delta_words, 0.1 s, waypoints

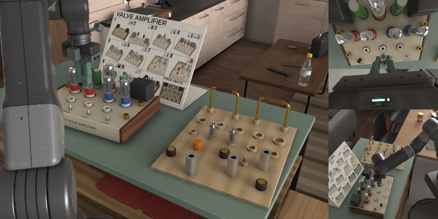R -246 457 993, 0 100 0, 89 -1 -45, 18. Base. Camera 610, 0 49 87, 100 -1 0

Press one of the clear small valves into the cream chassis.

R left 53 down 5 away 29 tipaway 0 close 17 B500500500
